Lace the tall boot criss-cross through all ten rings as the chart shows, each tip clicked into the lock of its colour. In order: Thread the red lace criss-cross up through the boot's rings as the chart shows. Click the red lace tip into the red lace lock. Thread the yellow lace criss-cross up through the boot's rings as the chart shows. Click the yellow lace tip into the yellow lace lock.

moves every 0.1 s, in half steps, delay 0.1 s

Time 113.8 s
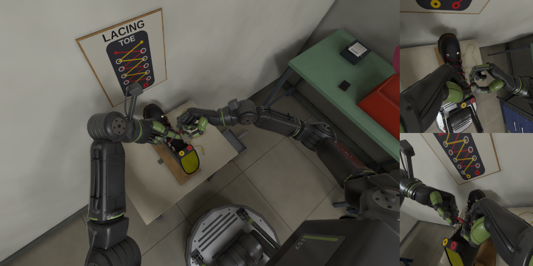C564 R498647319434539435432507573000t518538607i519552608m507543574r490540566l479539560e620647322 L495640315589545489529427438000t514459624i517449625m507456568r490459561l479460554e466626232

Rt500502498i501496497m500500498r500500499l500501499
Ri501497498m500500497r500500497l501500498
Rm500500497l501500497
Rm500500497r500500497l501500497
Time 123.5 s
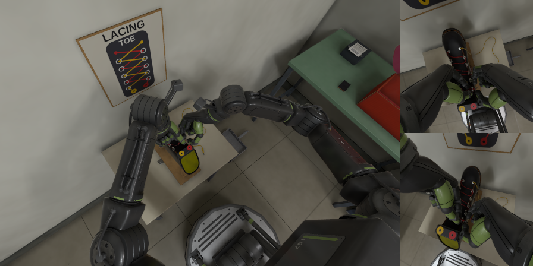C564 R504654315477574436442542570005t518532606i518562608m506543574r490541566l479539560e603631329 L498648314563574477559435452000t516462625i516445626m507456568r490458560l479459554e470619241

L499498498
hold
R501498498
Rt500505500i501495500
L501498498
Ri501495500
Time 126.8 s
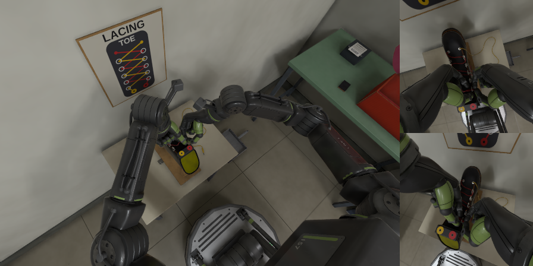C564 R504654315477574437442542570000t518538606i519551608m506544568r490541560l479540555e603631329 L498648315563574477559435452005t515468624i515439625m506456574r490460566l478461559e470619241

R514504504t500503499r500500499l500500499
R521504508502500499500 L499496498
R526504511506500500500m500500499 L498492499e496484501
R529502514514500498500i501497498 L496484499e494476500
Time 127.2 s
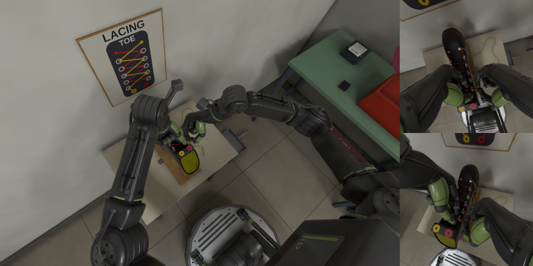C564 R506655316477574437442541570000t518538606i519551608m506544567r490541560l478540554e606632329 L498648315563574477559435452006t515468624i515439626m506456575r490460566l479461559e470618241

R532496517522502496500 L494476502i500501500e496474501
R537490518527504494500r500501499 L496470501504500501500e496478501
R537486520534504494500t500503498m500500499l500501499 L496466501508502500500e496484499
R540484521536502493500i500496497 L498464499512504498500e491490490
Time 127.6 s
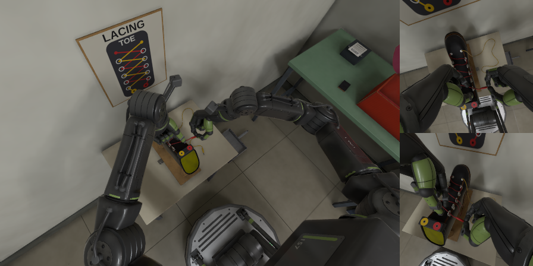C564 R513655321478583449444532576000t518538606i520551608m506544567r490541559l478540554e612630331 L497644315563574478559436451006t515468624i515438626m506456575r490460566l479461559e469613241

R540484523535502492500 L499462496520508498500
R547486525533504492500 L503462495527510498500
R555484531527502494500 L507462494532512497500
R568482538518500497500 L515466493534514496500
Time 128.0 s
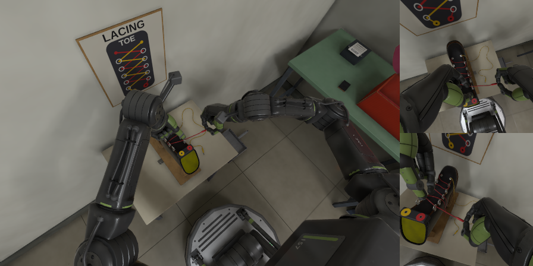C564 R522653327482594473447514584000t517538606i519551608m506544566r490542559l478541553e618625332 L497636315563576485556443440006t515468624i515438626m506456575r490460566l479461559e466612237

R578478545510500497500t500502499i500497498 L523474493534514496500
R588478549m500500501r500500501l501499501 L527482492530512497500e491536476
R590478550502500499500m500500502r500499501e594468480 L525488492526508496500e494534479
R591476552 L521492494520506498500
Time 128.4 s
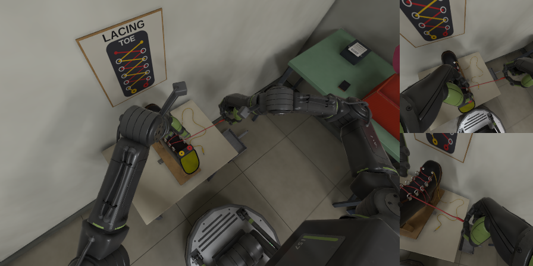C564 R539649337484597481447507585000t517538606i519551608m506544566r490542559l478541553e635621330 L501631315563577497547459422006t515468624i515438626m506456575r490460566l479461559e462618230

R593474553 L515494493512504498500
R573482541 L507498496506502498500
R535490519 L501500498502502499500
hold
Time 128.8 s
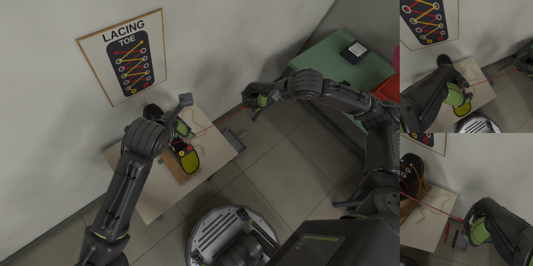C564 R558645348483597482447507585000t517538606i519551608m506544567r490541560l479540554e653614324 L505630314564577503544466417006t515468624i515438626m506456575r490460566l479461559e461621228

hold
hold
hold
hold
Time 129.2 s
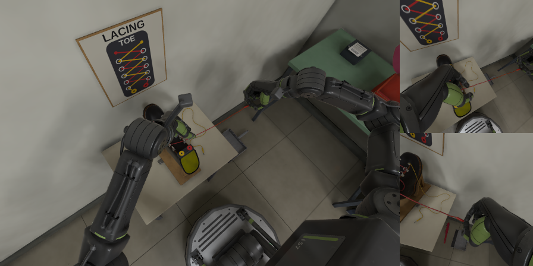C564 R558645349484597482447507585000t517538606i519551608m506544567r490541560l479540554e654614324 L504630314564577503544466417006t515468624i515438626m506456575r490460566l479461559e461621228

hold
hold
R537488520
R575478542
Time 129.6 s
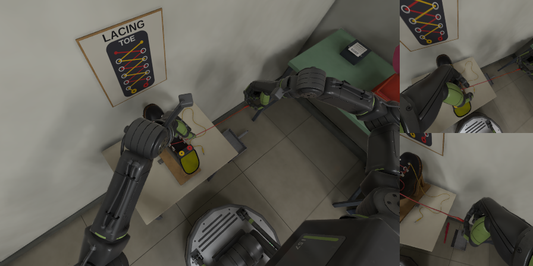C564 R558645349484597482447507585000t517538606i519551608m506544567r490541560l479540554e654614324 L504630314564577503544466417006t515468624i515438626m506456575r490460566l479461559e461621228

R588476549
R578480545
R558484533500502500500 L499498498
R535488519
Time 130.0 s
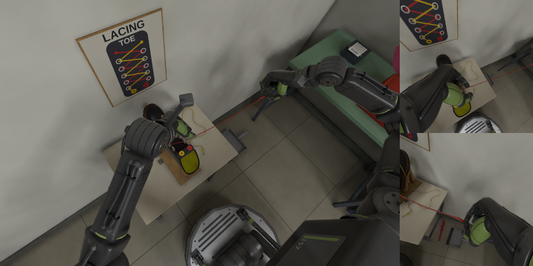C564 R575641359483597482447507585000t517538606i519551608m506544567r490541560l479540554e665608317 L505630314564577503544466417006t515468624i515438626m506456575r490460566l479461559e461621228

R504490499501502502500
R475492480502504506500
R447492462500506508500
R429492450500508513500
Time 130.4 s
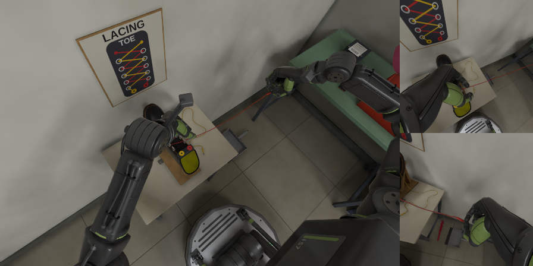C564 R577639360481597482449506586000t517538606i519551608m506544567r490541560l479540554e667607315 L505630314564577503544466417006t515468624i515438626m506456575r490460566l479461559e461621228

R416492444500510515500
R411492439500510515500e453520533
R408492438500510515500
R411492439503510516500
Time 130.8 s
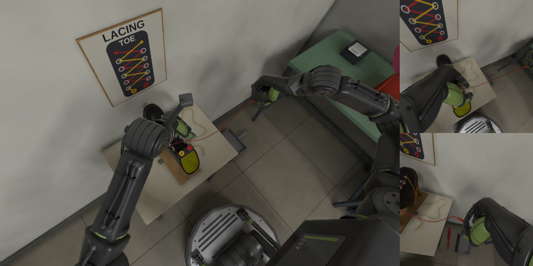C564 R559638348471594484455501589000t517538606i519551608m506544567r490541560l479540554e658612321 L505630314564577503544466417006t515468624i515438626m506456575r490460566l479461559e461621228

R410492437501510516500
R412492437500510515500
R418494441502508512500
R425496445501506510500
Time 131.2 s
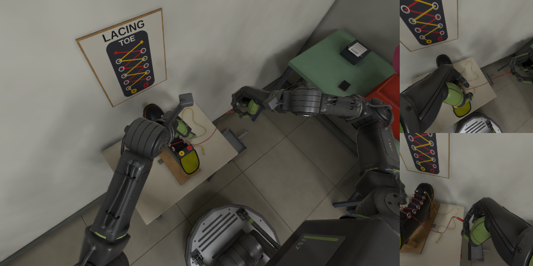C564 R539636336459590487462496592000t517538606i519551608m506544567r490541560l479540554e642618329 L505630314564577503544466417006t515468624i515438626m506456575r490460566l479461559e461621228

R432500447500504506500e413514516
R437502452
R443502457
R449504457
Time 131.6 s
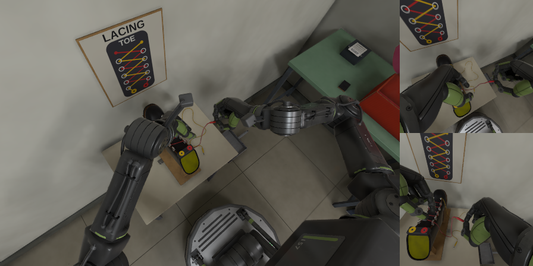C564 R524636325454588489465494593000t517538606i519551608m506544567r490541560l479540554e623622332 L505630314564577503544466417006t515468624i515438626m506456575r490460566l479461559e461621228

R457502463
R467500472
R480500483
R490500488
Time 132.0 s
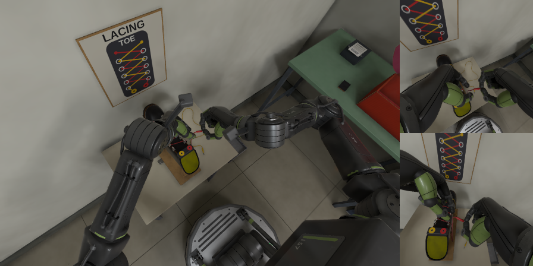C564 R515637317454588489465494593000t517538606i519551608m506544567r490541560l479540554e609624332 L504630314564577503544466417006t515468624i515438626m506456575r490460566l479461559e461621228

hold
hold
hold
hold
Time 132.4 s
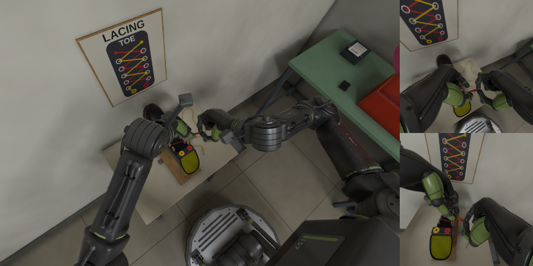C564 R513637316454588489465494593000t517538606i519551608m506544567r490541560l479540554e607624332 L504630314564577503544466417006t515468624i515438626m506456575r490460566l479461559e461621228

hold
R500498500
hold
R502498499
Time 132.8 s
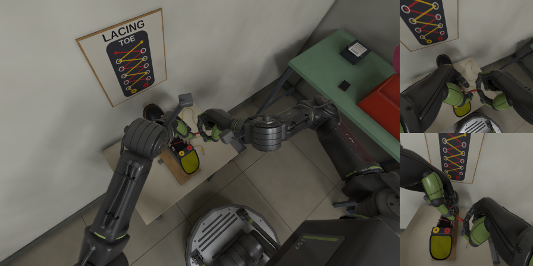C564 R513637316454588489465494593000t517538606i519551608m506544567r490541560l479540554e608624332 L504630314564577503544466417006t515468624i515438626m506456575r490460566l479461559e461621228

hold
hold
hold
hold
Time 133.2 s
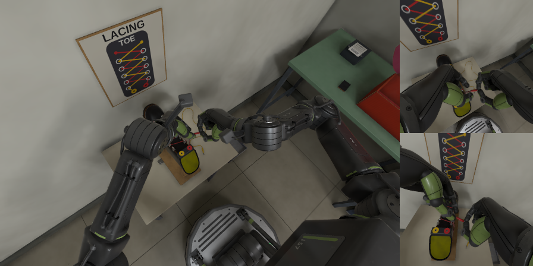C564 R513637316454588489465494593000t517538606i519551608m506544567r490541560l479540554e608624332 L504630314564577503544466417006t515468624i515438626m506456575r490460566l479461559e461621228

hold
hold
hold
hold
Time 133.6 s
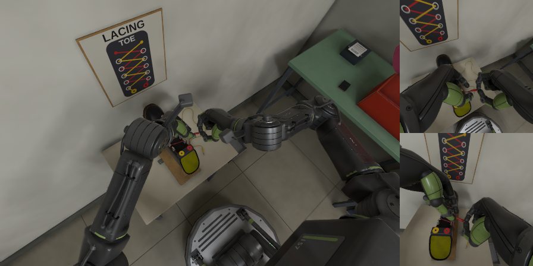C564 R513638316454588489465494593000t517538606i519551608m506544567r490541560l479540554e608624332 L504630314564577503544466417006t515468624i515438626m506456575r490460566l479461559e461621228

hold
hold
L504502499501498498500
L508504498
L512508498503498497500
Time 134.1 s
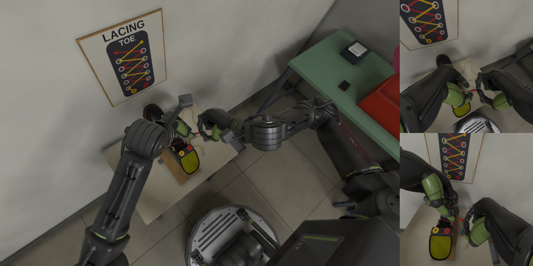C564 R513637316454588489465494593000t517538606i519551608m506544567r490541560l479540554e608624332 L505631314565576504544466417006t515468624i515438626m506456575r490460566l479461559e461622228

L514510498503496497500
L510508499
L506504498501498498500
hold
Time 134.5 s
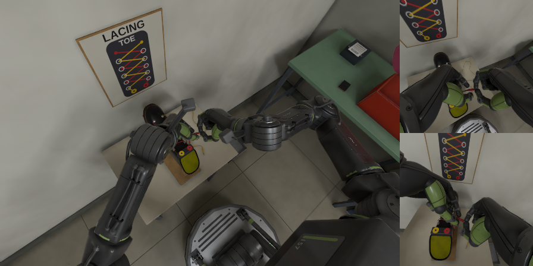C564 R513637316454588489465494593000t517538606i519551608m506544567r490541560l479540554e608624332 L507633314566575506545467417006t515468624i515438626m506456575r490460566l479461559e462624227

hold
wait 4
L502496499
hold
hold
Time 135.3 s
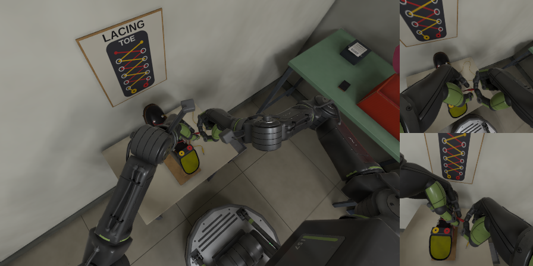C564 R513637316454588489465494593000t517538606i519551608m506544567r490541560l479540554e608624332 L507633314567574507545467417006t515468624i515438626m506456575r490460566l479461559e462625227

hold
Lt500495500i501507500
hold
Lt500495500i501507500
Lt500495500i501506499
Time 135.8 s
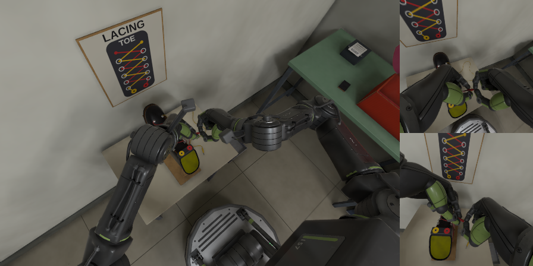C564 R513637316454588489465494593000t517538606i519551608m506544567r490541560l479540554e608624332 L507633314567574507545467417000t515464624i516444626m506456575r490460566l479461559e462624227

Lt500495500i500502499
Lt501498499i501505499m500500499
Lm501500498r500500499l500500499
Lm501500497r500500498
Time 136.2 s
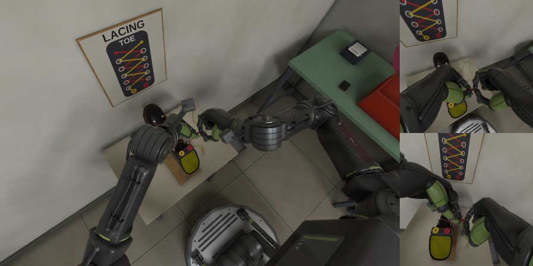C564 R513637316454588489465494593000t517538606i519551608m506544567r490541560l479540554e608624332 L507633314567574507545467417000t515463625i516445626m506456574r490460566l479461559e462624227

Lt500498499
hold
hold
Rt500501500i500498499 Lt500494498i500505498m500500499r499499499l501499498
Rt500501500i500499500 Lm500500498r500499498
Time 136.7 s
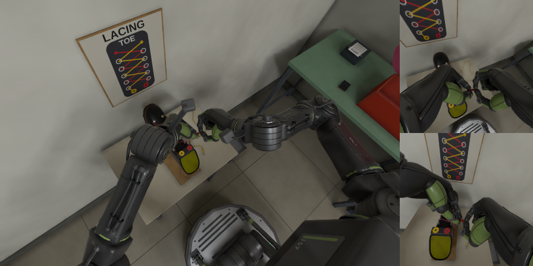C564 R513637316454588489465494593000t517538606i519551608m506544567r490541560l479540554e608624332 L507633314567574507545467417000t515464624i517446626m507456572r491460564l478461558e462624227

Rt500498500i500502500 Lm500500497r500500497l501499498
Rt500495501i499505500 Lm500500497r500500497l500499498
Rt500491500i499511500m500500502r500500502l500500501 Li501506498
Rt500492500i499509500m500499503r500499503l500499502
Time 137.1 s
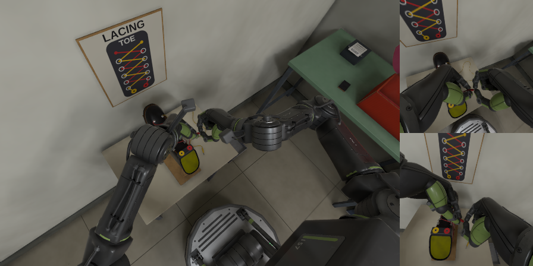C564 R513637316454588489465494593000t517536606i519553608m506544568r490541560l479540554e608624332 L507633314567574507545467417000t515463624i516446626m507456569r490459561l479460556e462625227

Rt500497500m500500505r500498503l500498503
Rt500502500m500499503r500499503
Rm500500502l500500502
Rm500500502r500500502
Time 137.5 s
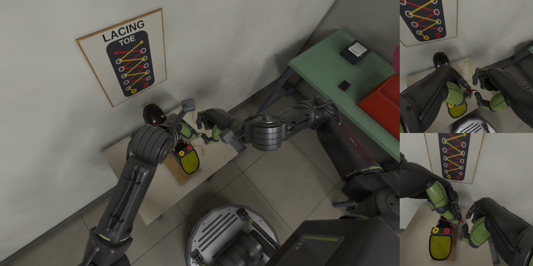C564 R513637316454588489465494593007t517531606i518562608m506543572r491540563l479538557e608624332 L507633314567574507545467417000t515463624i516447626m507456568r490459560l479459555e462625227

R502498499l501500502
R506500500r500500502
R513504502l500500501 L499498498501502502500
R518508505499500502500l500501501 L499496498500504506500
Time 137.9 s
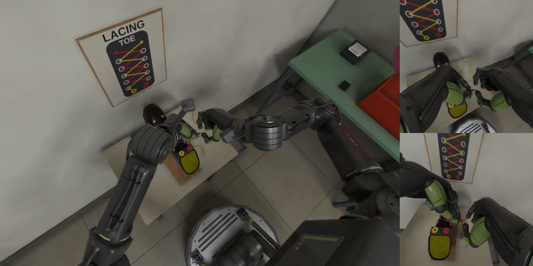C564 R514638317454588489465494593005t517533606i518562608m506543574r491540565l479538559e608624332 L507633314567574507545467417000t515463624i516447626m507456568r490459560l479459555e462625227

R524512510496496507500 L501496498499508511500
R525520515491490511500 L501496498501512516500
R524526518486486517500e586514489 L501496498501518523500
R518530518484484522500 L501492496502520529500
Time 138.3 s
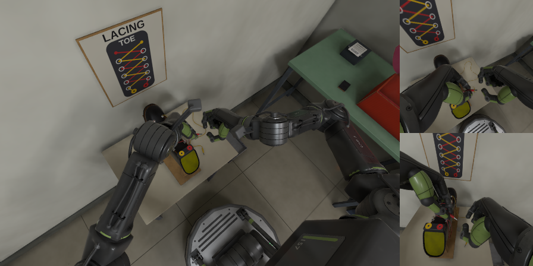C564 R519642319450585482461496592005t517533606i518562608m506543574r491540566l479539560e618627331 L507633314559580502542471414000t515463624i516447626m507456568r490459560l479459555e462622228

R512532519482480524500 L500494494501522531500
R510532520481478527500 L500494494501522531500
R510530520481480527500 L501494496501522531500
R508530519482482524500 L501494496503522530500
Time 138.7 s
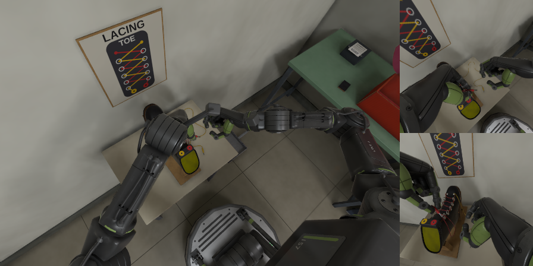C564 R521649323440571463448500585005t517533606i518562608m506543574r491540566l479539560e636630327 L506632313539592494533480408000t515463624i516447626m507456568r490459560l479459555e463617231

R507524515485484519500 L500496494501522531500
R503516511490488516500 L502496491501522531500
R502508508493494511500 L502494493501522531500
L500496494501522531500
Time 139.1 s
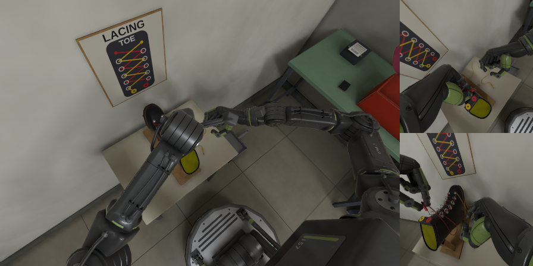C564 R522653326436558450439501579005t517533606i518562608m506543574r491540566l479539560e644630324 L506632312515598491521487403000t515463624i516447626m507456568r490459560l479459555e464612234

L500496492503524530500
R499498496 L503500489505524530500t502495499m500500499r500499499l500500499
L503502489509522529500
L505504488511522528500
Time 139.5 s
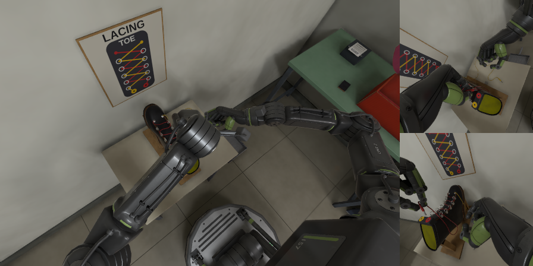C564 R522653326435557449439501579005t517533606i518562608m506543574r491540566l479539560e645630324 L505632311491599492506493400000t515463624i516447626m507456567r490459560l478459554e464608235

L507504488511524528500
L507506488510524526500
R499498498501500502500 L507506488512524526500
L506508486512524526500
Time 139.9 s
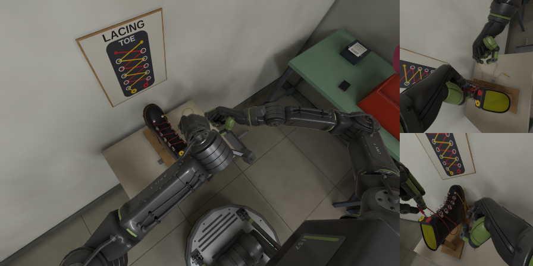C564 R522653326435557449439501579005t517533606i518562608m506543574r491540566l479539560e645630324 L506633309470595504489500401000t515463624i516447626m507456567r490458559l478459554e463607234

L506508486511522524500
L505506488510518520500
L503504491509514516500
L500502494505510509500
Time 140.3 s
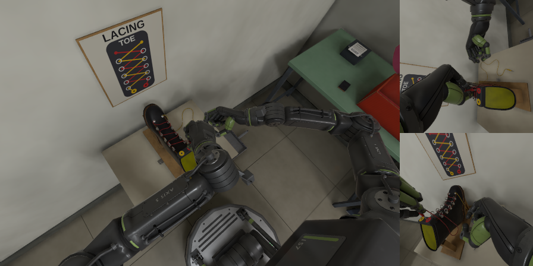C564 R522653326435556449439501579005t517533606i518562608m506543574r491540566l479539560e645631324 L506635307456588517474505404000t515463624i516447626m507456567r490458559l478459554e461608231

L501500496501504504500e497494497
hold
hold
L499496498500500500500
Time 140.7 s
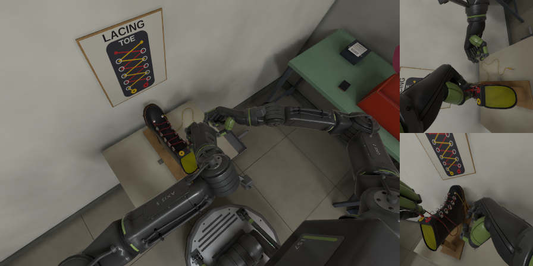C564 R522654326435556449439501579005t517533606i518562608m506543574r491540566l479539560e645631324 L506635307454587519470505405000t515463624i516447626m507456567r490458559l478459554e461607230

hold
L499498498
hold
R499498496
hold
Lt500495498
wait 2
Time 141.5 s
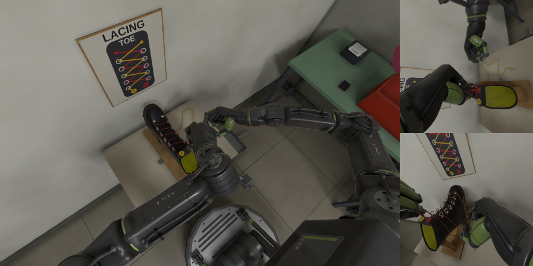C564 R522653326435556449439501579005t517533606i518562608m506543574r491540566l479539560e645631324 L506635307454587519470505405000t515463624i516447626m507456567r490458559l478459554e461607230

L499500498501500504500
L499502498502500508500
L501506498500500508500
L501506498500500506500
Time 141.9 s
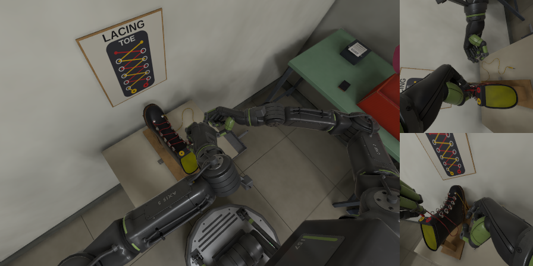C564 R522653326435556449439501579005t517533606i518562608m506543574r491540566l479539560e645631324 L506635307451585520470505405000t515463624i516447626m507456567r490458559l478459554e461607231

L501506498499500504500
L501506498
L499506498
L499506498
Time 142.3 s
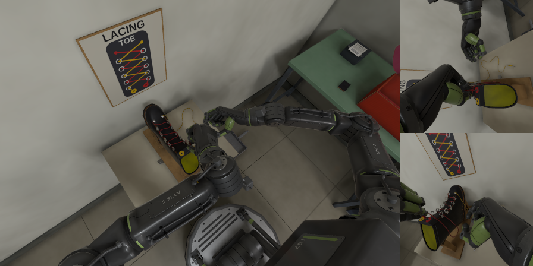C564 R522653326435556449439501579005t517533606i518562608m506543574r491540566l479539560e645631324 L506637307448583519470503405000t515463624i516447626m507456567r490458559l478459554e462607232

hold
L499504498
hold
hold
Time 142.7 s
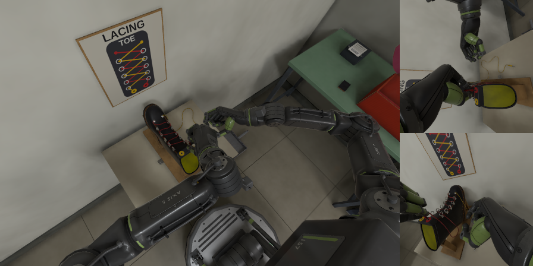C564 R522653326435556449439501579005t517533606i518562608m506543574r491540566l479539560e645631324 L506638308448583519470504405000t514463624i516447626m507456567r490458559l478459554e462608232

hold
Lt502491498i501509497
Lt503485495i503515494m500500499r500500499
Lt503484495i503516494m500500497r500499498l500499498
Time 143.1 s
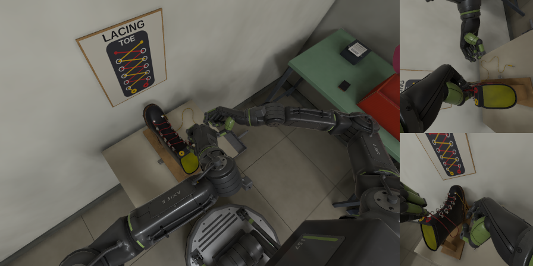C564 R522653326435556449439501579005t517533606i518562608m506543574r491540566l479539560e645631324 L506638308448583519470504405000t514462624i516446626m507456567r490458559l478459554e462608232

L499504496i503516493
L499508496t503486495i502517493r500499498l500499498
L498510494m500499498
L498510494r499499498
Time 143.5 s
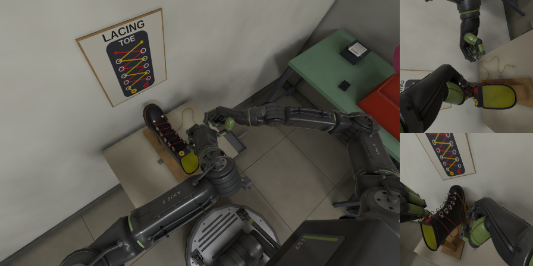C564 R522653326435556449439501579005t517533606i518562608m506543574r491540566l479539560e645631324 L506638308448583520470504405000t513461623i518447626m507456564r490457557l478458552e462608232

Lt506487495
L499500498t504490497
Lt504489496
hold
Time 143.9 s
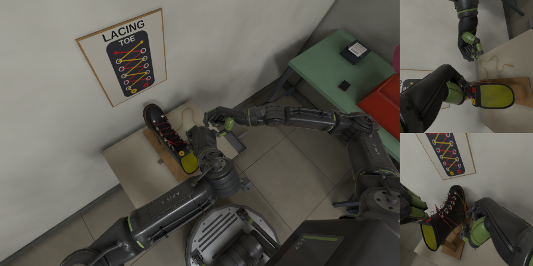C564 R522653326435556449439501579005t517533606i518562608m506543574r491540566l479539560e645631324 L506640307449584519470503405000t512458623i519452624m507455563r489457556l478458551e462609231

hold
hold
hold
Lt504493498i499508497m500499498r500499499l500499499
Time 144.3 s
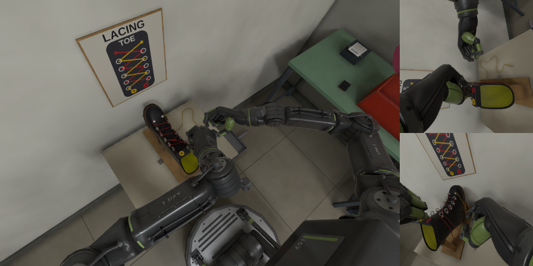C564 R522653326435556449439501579005t517533606i518562608m506543574r491540566l479539560e645631324 L506640307448584519470503405000t512458622i519452624m507455563r489457556l478458551e462609232

Lt504501500i499500500m500500499r500500499l500500499
Lt503501500m500501502r500501501l501501501
Lm500501504r500502503l501502502
L499500498t503499500m500501504r500501504l501501503
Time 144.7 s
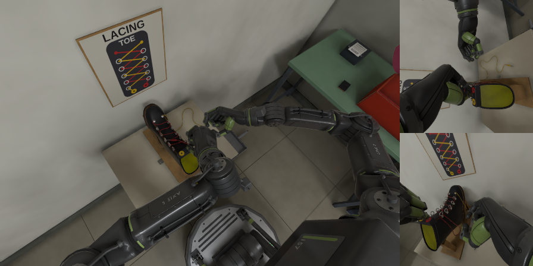C564 R522653326435556449439501579005t517533606i518562608m506543574r491540566l479539560e645631324 L506640307448584519470503405000t512460623i518450625m507455563r490457556l478458551e462609232

Lm500500503r500501503
L499504496m500500502l501500502
L499508496m500500502
L499510496r500500501
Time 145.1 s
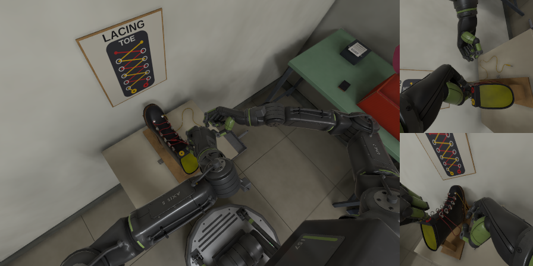C564 R522653326435556449439501579005t517533606i518562608m506543574r491540566l479539560e645631324 L506641307448584519470503405000t512461623i518450625m507456567r490459560l479459554e462609231

L499512496
L499516496500500500500i500501500
L499520496
L498524494
